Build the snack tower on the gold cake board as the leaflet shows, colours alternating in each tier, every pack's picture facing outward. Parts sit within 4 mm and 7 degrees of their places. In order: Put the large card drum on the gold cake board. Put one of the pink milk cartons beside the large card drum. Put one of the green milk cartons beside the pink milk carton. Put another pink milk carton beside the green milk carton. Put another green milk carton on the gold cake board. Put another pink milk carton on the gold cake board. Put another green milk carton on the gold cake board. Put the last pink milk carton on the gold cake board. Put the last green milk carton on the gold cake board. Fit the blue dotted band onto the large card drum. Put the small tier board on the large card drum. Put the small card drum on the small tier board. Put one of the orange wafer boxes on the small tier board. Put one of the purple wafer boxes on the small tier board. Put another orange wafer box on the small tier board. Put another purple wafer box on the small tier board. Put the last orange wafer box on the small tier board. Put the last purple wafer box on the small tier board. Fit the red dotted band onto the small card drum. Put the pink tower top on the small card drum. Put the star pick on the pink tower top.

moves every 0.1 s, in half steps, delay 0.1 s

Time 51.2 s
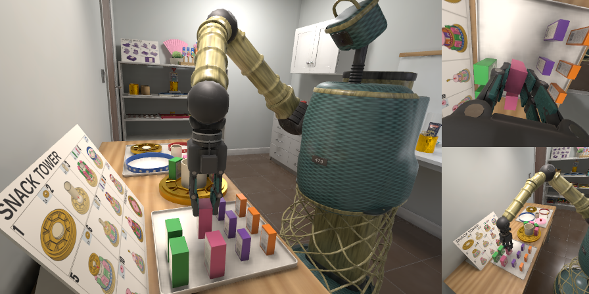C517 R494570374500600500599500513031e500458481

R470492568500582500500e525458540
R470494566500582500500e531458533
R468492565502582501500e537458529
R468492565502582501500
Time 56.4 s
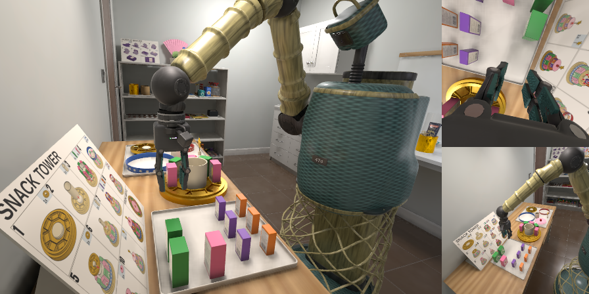C517 R474564385500600500405500468043e543439458

R521504402e484536463
R519510416e467534477
R512516443498500499500
R505520472
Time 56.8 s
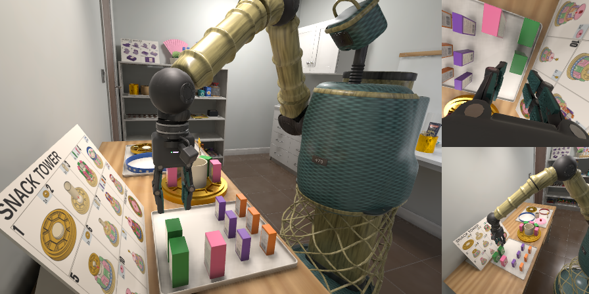C517 R478566365500600501405500468044e541447449

R502520492
R500512500
R500506500
hold
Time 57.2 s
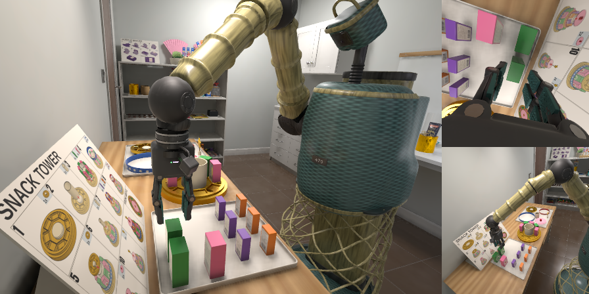C517 R478569363500600500405500468044e539450446

hold
hold
R499508502
R502520501
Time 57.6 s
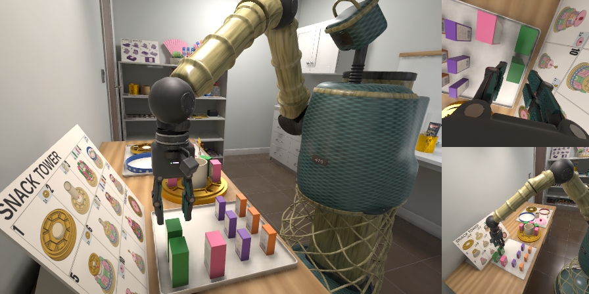C517 R478569363500600500405500468044e539450446

R502536501
R500544500500498500500
R500536500
R500522500
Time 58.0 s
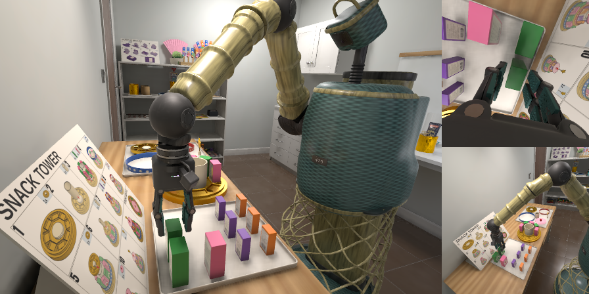C517 R479577363500600500405500467044e538453444

R502512501
hold
R500502500
R500500500500500500485
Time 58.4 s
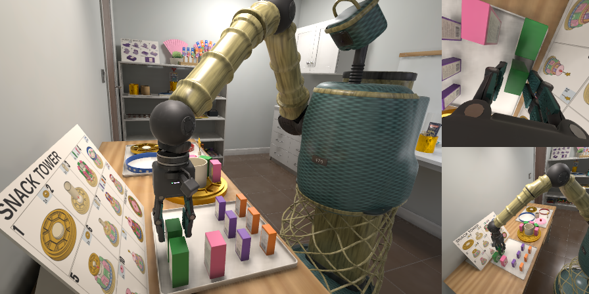C517 R479580363500600500405500467044e537454442

hold
hold
hold
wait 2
R500486500
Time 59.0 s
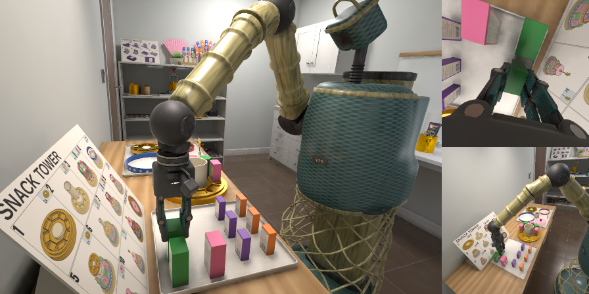C517 R479580363500600500405500467031e537454442

R499472502e500488513
R500456506500492500500
R500448513500480500500
R498454527500456500500
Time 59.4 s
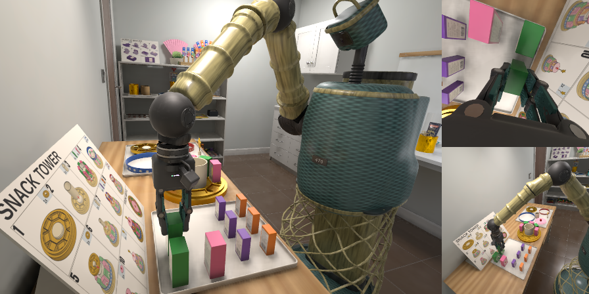C517 R479575363500600500406500465031e537452445

R495468541500434500500
R493484548500422500500e450478572
R495492547500420500500
R498496546501422498500
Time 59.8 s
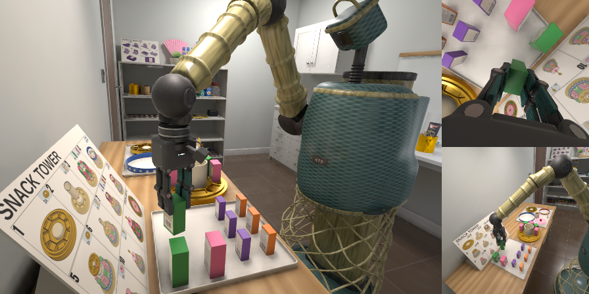C517 R478568371499600500430499429031e531446457

R498496546501422498500
R495496547500422500500e445498573
R495496549500422500500
R495494547501422498500
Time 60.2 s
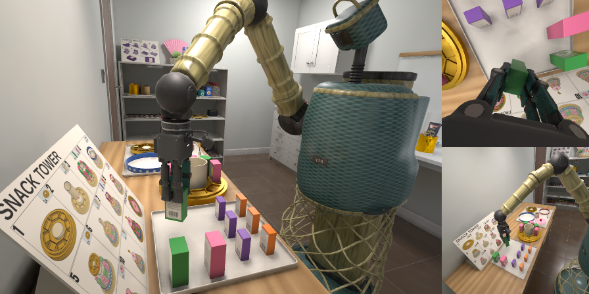C517 R477567381499600500482500402031e520444473

R496494545501422498500
R497496547500420500500e449512574
R497496549500420500500e449516574
R495496547500422500500e451520573
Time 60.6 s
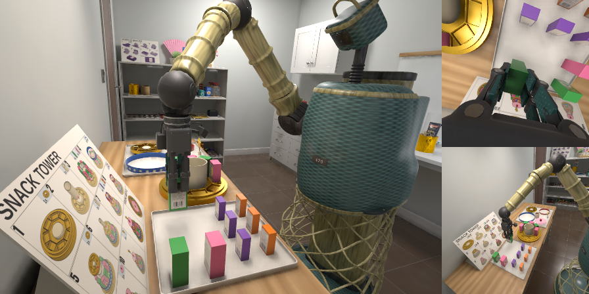C517 R476566391500600500541500409031e509445488

R496496545500422500500e456522570
R495496547502422501500e458524571
R495494547502422501500
R496494545501422498500
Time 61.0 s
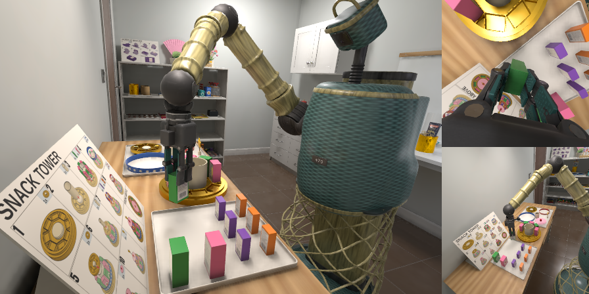C517 R475565402499600500585500447031e500450504

R496496545501422498500
R497496547500422500500e465534571
R495496547500422500500e465536571
R495496547500420500500e470536568
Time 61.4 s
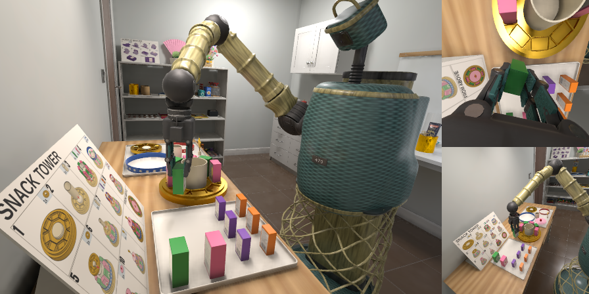C517 R474565412500600500600500504031e492456520

R495496547500420500500e475536565
R497496547502422501500e477538564
R496496545500422500500
R497504543500426500500
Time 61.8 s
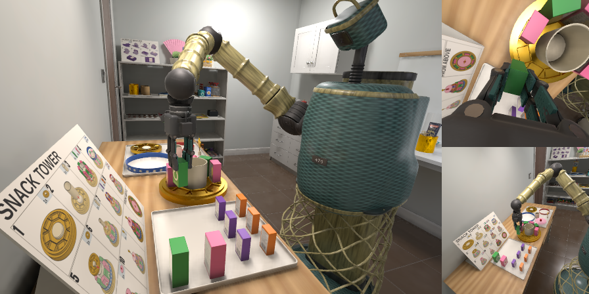C517 R473564422499600500580501559031e486464534

R496512539502436501500
R499518523503460499500
R499518508501484498500e489520509
R501512503500496500500
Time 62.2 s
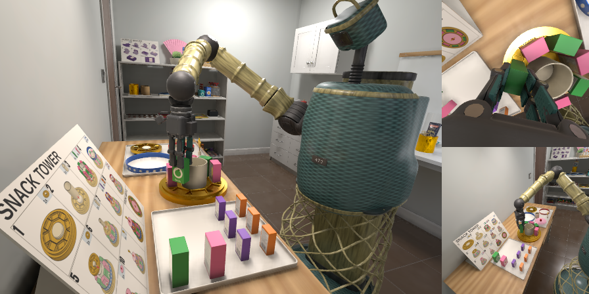C517 R472566430500600500546500589031e483471544

R502506501500498500500
hold
R501500498
hold
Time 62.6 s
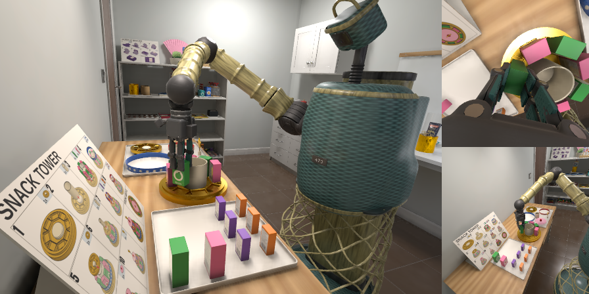C517 R472568431500600500544500590031e482472544

hold
R500506500
R500516500
R500526500
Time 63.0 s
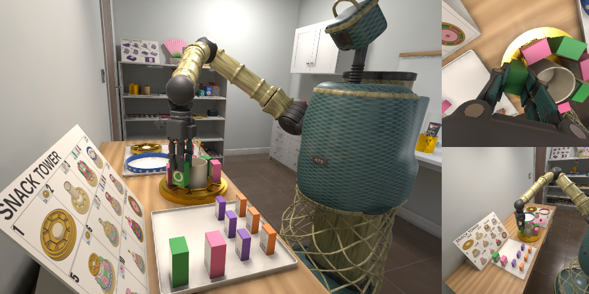C517 R472569431500600500544500590031e482472544

R500530500
R500524500
R500516500
R502508501
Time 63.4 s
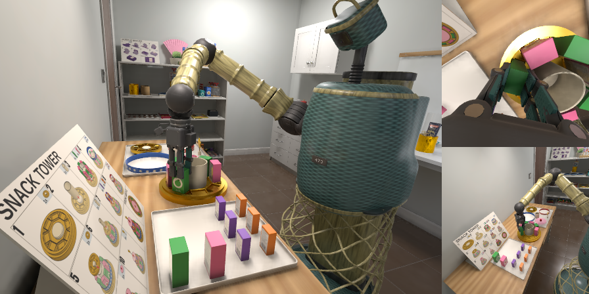C517 R471575431500600500544500590031e480474543

R502506501
hold
hold
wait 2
R501498498500502500503
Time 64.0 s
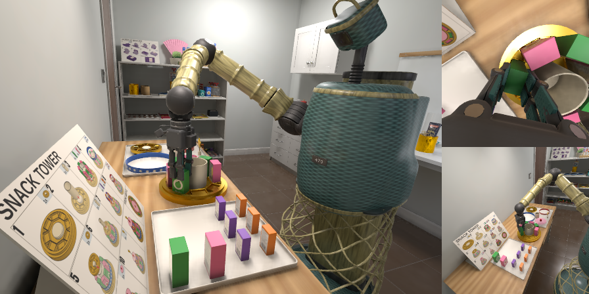C517 R472576431500600500544500590031e480474542

hold
R500498500
R500488500
R500476500e504496508
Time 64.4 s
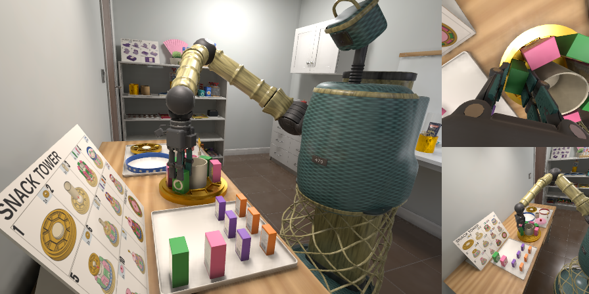C517 R471576431500600500545500589034e480474542

R503458497e508490509
R506446487500502500500e511482499
R514450463499510502500e512474470
R525466436500518500503e511470440
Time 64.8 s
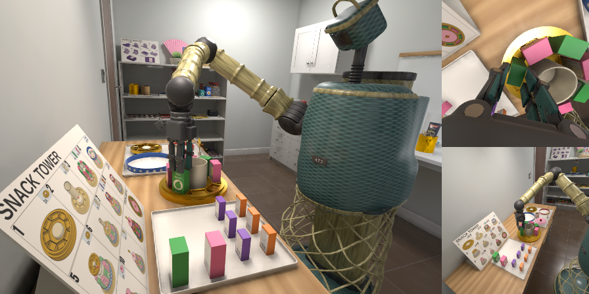C517 R472568430500600500545500589034e482472543

R533484418502522501500e510470415
R536496407500526500500e511474401
R538502403500528500500e513478399
R537502405500528500503e516482398
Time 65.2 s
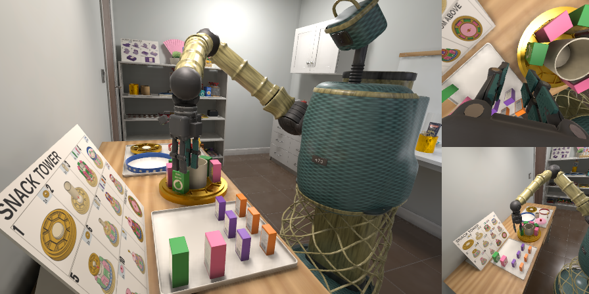C517 R478563413500600500559500581037e484465526

R539500405500526500500e519484403
R539500405498526499500e523488402
R537502405497528501500e526490405
R537502405497528501503e528494406
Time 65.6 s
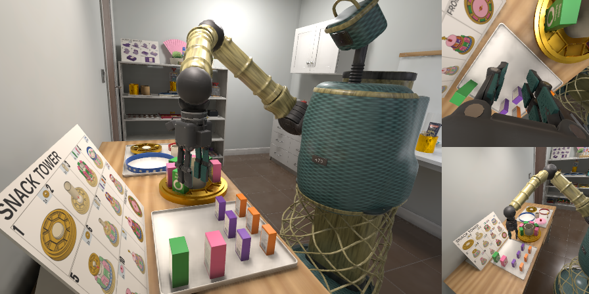C517 R486564392500600501574499567040e489462504

R537502405498528499500e531498405
R538500403500528500500e534502406
R537500405500526500500e536504409
R538502407497526501500e536508413
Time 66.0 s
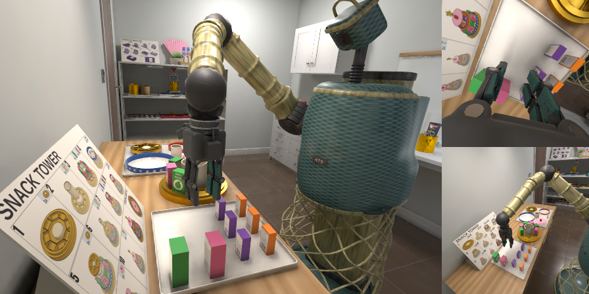C517 R494564372500600501587500550043e495461483

R531510422497522501500
R523516440498518499503
R511520466498510499500
R504520487
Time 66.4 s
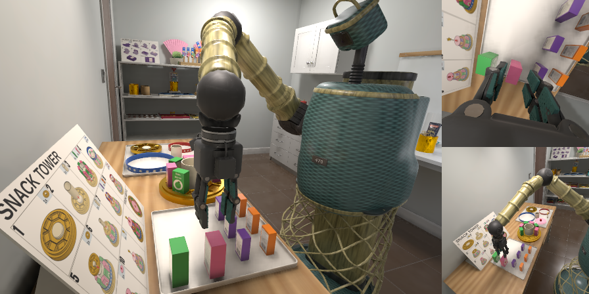C517 R501566354500600500594500534043e502464466

R501514498
R500506500500500500500
R500502500
hold
